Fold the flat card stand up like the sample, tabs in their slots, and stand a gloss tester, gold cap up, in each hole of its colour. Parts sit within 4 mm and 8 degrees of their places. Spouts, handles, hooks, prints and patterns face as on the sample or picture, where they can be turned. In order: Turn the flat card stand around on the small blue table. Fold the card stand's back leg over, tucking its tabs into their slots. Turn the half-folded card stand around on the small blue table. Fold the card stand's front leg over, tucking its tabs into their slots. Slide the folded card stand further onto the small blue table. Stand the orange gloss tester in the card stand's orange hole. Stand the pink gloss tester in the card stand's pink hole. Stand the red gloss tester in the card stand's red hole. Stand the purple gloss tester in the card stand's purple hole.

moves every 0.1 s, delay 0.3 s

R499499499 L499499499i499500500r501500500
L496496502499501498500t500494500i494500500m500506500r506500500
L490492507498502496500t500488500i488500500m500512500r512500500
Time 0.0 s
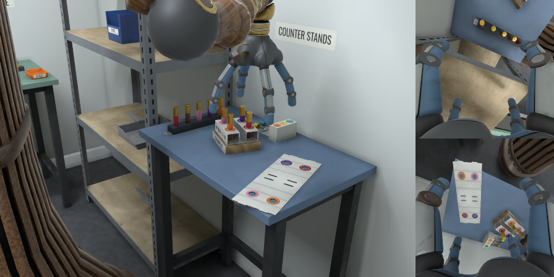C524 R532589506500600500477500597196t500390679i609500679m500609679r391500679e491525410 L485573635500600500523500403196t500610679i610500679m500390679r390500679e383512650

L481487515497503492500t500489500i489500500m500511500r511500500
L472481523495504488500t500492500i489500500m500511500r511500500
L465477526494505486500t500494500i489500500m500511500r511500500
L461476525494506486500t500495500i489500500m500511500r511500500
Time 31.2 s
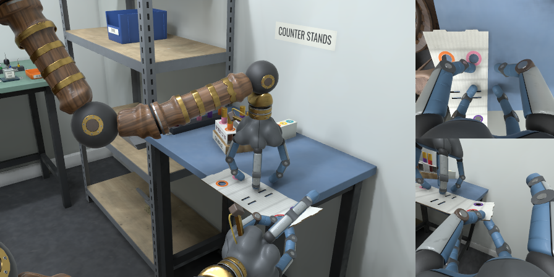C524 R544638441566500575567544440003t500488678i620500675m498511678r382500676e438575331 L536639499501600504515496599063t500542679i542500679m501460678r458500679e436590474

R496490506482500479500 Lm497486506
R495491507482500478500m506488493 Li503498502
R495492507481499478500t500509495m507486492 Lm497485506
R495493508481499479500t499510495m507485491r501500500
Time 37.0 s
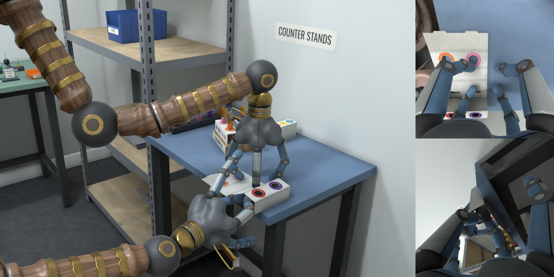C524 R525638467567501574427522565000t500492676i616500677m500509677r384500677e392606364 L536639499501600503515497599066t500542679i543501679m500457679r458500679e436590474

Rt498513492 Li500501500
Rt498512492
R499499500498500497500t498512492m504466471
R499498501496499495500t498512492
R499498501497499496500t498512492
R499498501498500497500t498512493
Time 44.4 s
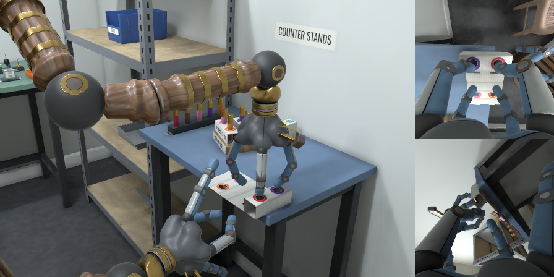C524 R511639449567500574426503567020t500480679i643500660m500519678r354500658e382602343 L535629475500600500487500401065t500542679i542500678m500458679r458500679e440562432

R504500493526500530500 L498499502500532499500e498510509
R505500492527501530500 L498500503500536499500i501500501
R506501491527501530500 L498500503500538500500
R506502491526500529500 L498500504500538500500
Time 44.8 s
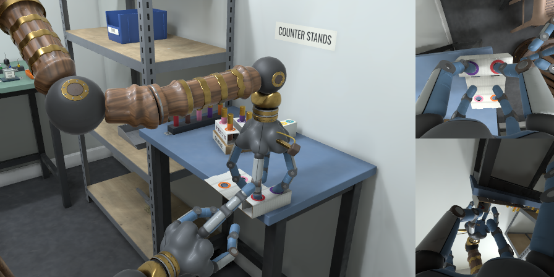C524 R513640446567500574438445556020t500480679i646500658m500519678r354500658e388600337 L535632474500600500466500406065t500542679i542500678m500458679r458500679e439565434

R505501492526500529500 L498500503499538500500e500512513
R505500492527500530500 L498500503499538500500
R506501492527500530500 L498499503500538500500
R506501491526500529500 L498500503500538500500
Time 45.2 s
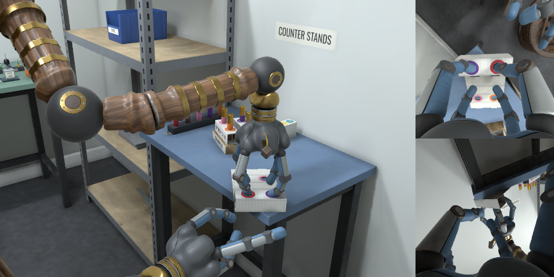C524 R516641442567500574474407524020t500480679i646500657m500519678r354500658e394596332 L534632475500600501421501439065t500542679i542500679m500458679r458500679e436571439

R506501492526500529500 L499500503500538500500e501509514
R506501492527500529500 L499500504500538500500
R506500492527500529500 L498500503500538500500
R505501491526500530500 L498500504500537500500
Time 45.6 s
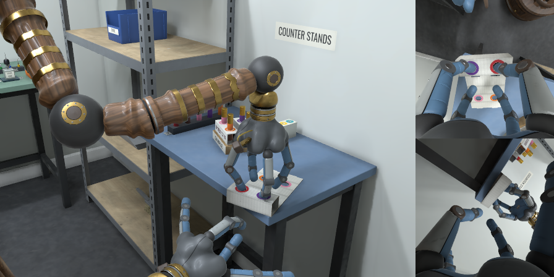C524 R519641438567500574519403483020t500480679i646500657m500519678r354500658e402591326 L534632476500600500400500493065t500542679i542500679m500458679r458500679e435577446

R505501492526500530500 L499499504499537500500e502507515
R506501492527500530500 L499500504499538500500e502506513
R506501492527500529500 L499500503500538500500
R507501493527500529500 L499499503500538500500
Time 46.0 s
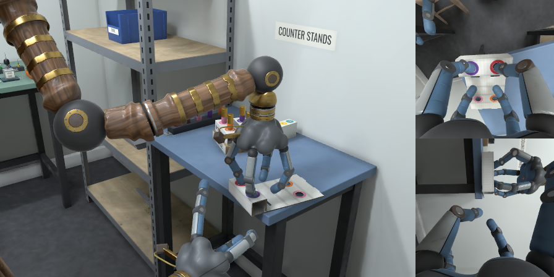C524 R521642434567500574557436448020t500480679i646500657m500519678r354500658e411585321 L534632477500600501413500549065t500542679i542500679m500458679r458500679e434582453

R508500494527500530500 L499499504500538500500
R509500496527500530500 L499500504500537500500e502505513
R509501497526500530500 L499500503499535500500e502503511
R510501497526500529500 L499499502499529500500
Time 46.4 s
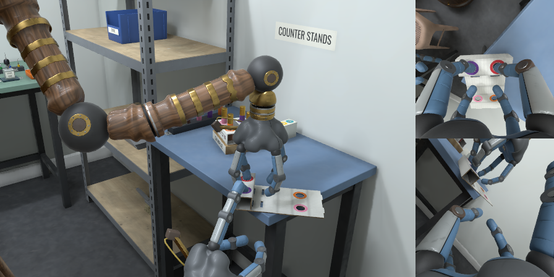C524 R525643430567500574574493433020t500480679i646500657m500519678r354500658e421578319 L534632478500600500454500589065t500542679i542500679m500458679r458500679e434586459

R511501498524500527500 L499500503500523500500
R512501503520500522500 L499500502500516499500
R512499507515501517500 L499498501500509499500
R510499508508501510500 L499494502499501500500
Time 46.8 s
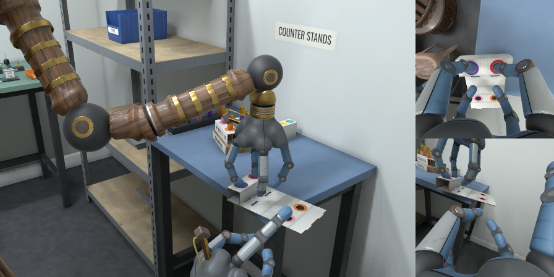C524 R529643428567500574563552443020t500480679i646500657m500519678r354500658e431572319 L534632479500600500504500600065t500542679i542500679m500458679r458500679e434588465

R507499507 L498491504498496499500
R503499506500500500500 L496491513492496495500
L493494524486498490500e488511511
L492499529484500488500
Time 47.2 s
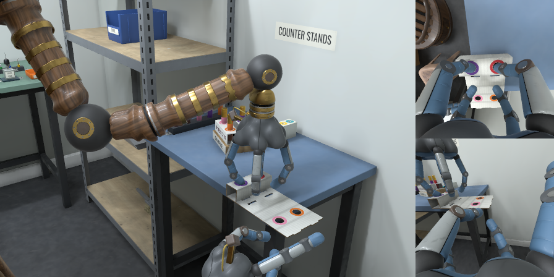C524 R535644430567500574545579459020t500480679i646500657m500519678r354500658e438570323 L534631480500600500519500598065t500542679i542500679m500458679r458500679e434589466

L493503526485500489500
L495504519489500493500
L497503512493500495500
L498502506
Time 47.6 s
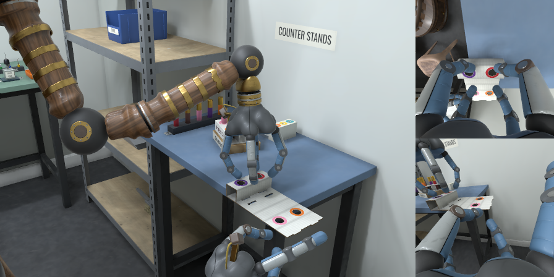C524 R535644431567500574545579459020t500480679i646500657m500519678r354500658e438570324 L532628487512598484517514597065t500542679i542500679m500458679r458500679e429593471

hold
hold
hold
hold
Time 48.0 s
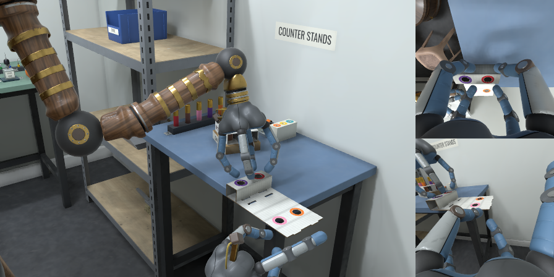C524 R536644431567500574545579459020t500480679i646500657m500519678r354500658e438570324 L531630492520594472519524595065t500542679i542500679m500458679r458500679e425596475

hold
R499499501
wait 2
R506499507 L500503500
R512499514500499500500 L500508499500499500500
R515499518e518499520 L500510500
R515499518t500503500m500498501e516500521 L499508501
R512499514t500505500m500496501 L498510501
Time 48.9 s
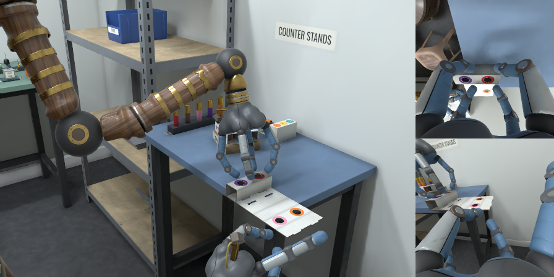C524 R537644432567500574545579459020t500480679i646500657m500519678r354500658e439570325 L531630492520594472519524595065t500542679i542500679m500458679r458500679e425596475

R508500510t500505500m500495500 L499511501
R505499505t500505500m500494500
Rt500506497i498500502m500490495r502500502 Lm501502501
R500500500t500502500i501500500m500497500r499500500
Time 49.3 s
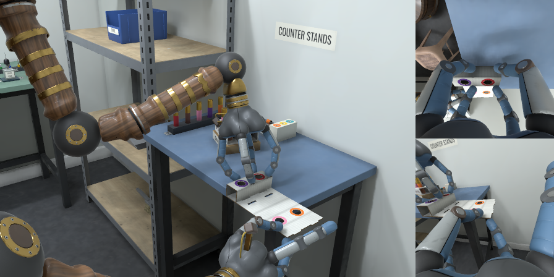C524 R543644439566500575546579459016t500483679i646500657m500518680r354500658e445570333 L532633492521594472518525595066t500542679i542500679m499457678r457499679e424597476

Rt500501500m500499500 Lr500502501
Rt500502499i499500500m500497498r501500500 Lm501503501
Rt500506496i496500504m501491495r504500503
Rt500503498i494500505m501495497r506500505
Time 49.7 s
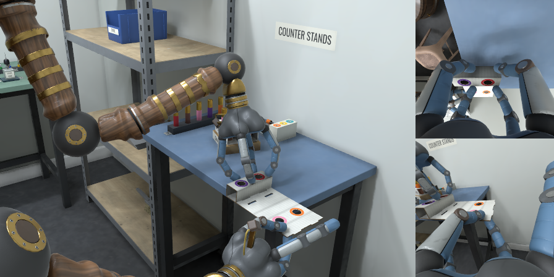C524 R544644440567500575546579459005t500487679i646500658m500512679r354500658e446571334 L532633492522593471518525595066t500542679i542500679m499456678r457499678e424597476

Ri496500503r503500503 Lr501502501
Rt500504498i496500503r501500501 Lm502503501
Ri494500504m501495498 Lr501503501
R499498501498500497500i493500505r502500501 Lm502504501
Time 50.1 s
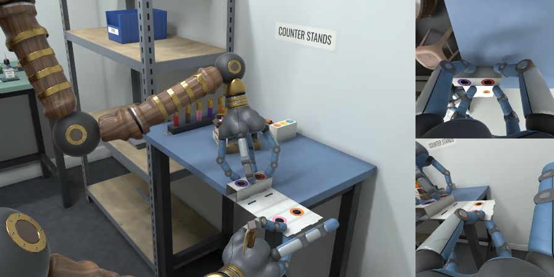C524 R544644440567500574546579459004t500488678i641500662m500511678r362500664e446571334 L532633492521593471518526595066t500542679i542500679m499457679r457499678e424597476

R499496501494500493500i493500505m501495497r503500502
R499493501490500489500i494500504
R499491501487500485500m501495497r504500503
R499490502484500482500
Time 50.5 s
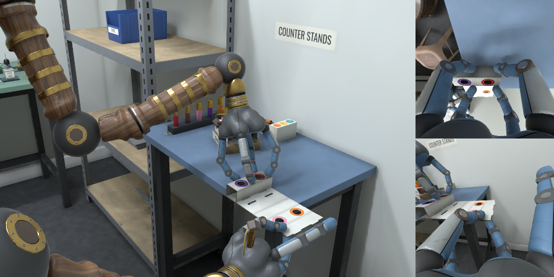C524 R544643440567500574547578458004t500488678i634500667m500511679r364500666e446571334 L532633492521593470519526595066t500542679i542500679m500457679r458500679e424597476

R498489502482500480500t500505497i497500502m501493496r504500502 Lr500502501
R497488503482500480500t500506497i495500503m502491496r503500502e494501493
R497489504482500479500i495500503m503491495r505500503e494502495
R497489505481500479500i495500502r507500504e491505496 Lm502503500
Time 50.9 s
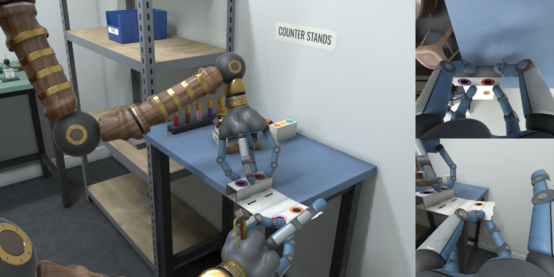C524 R544640441567500574561557445004t500488678i629500671m499512678r368500669e443572332 L532632492521593470519526595065t500542679i542500679m500458679r458500679e424597476

R496489505481499479500i496500502r505500503e489506496
R496490506481499479500t500505497i496500502m505492496r504500502e489507498
R496491507482500479500i497500501r503500501e489508500
R495491507482500479500r502500501
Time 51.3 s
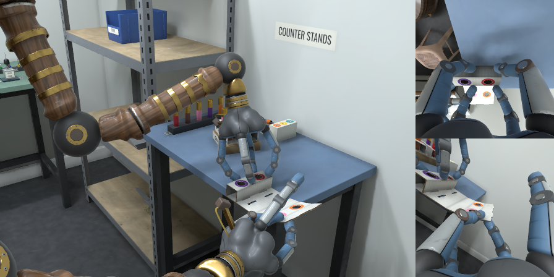C524 R543635442567500574573518434004t500488679i623500674m497512679r374500672e438573329 L532632492521593470519526595065t500542679i542500679m500458679r458500679e424597476

R495492508481500478500i500500499m507491495r502500501
R495495507481500478500
R495496508481499479500
R495496508481499479500
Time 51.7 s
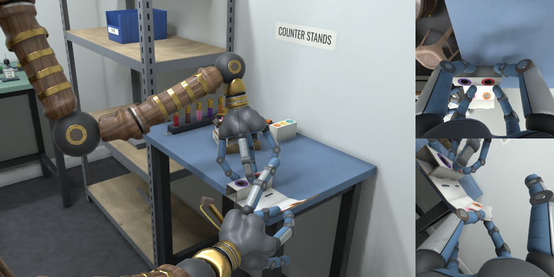C524 R542631444567500574572475435005t500488678i618500676m496513679r378500674e432577328 L532632492521593471519526595065t500542679i542500679m500458679r458500679e424597476

R495497508481500479500t499505498i500500501m510490495r502500500
R495499508482500479500t499505497i499500501m510490494r502500501
R495500507482500479500t499505497i498500502r502500501
R496502507482500480500t498504498i498500501m509490495
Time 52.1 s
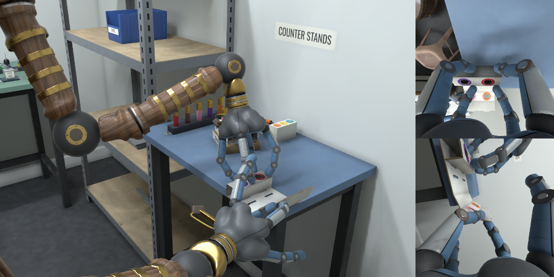C524 R539629447567500575558437449005t500488678i619500675m495513679r379500675e426582329 L532632492521593471519526595065t500542679i542500679m500458679r458500679e424597476

R496504506484500481500t499504498m510489494
R496505505487500485500t498509495i503500498m511480488r497500498
R497507505490499489500t498516490i505500498m511469478r496500498
R497507504493499492500t498519487i502500499m510463472r499500499
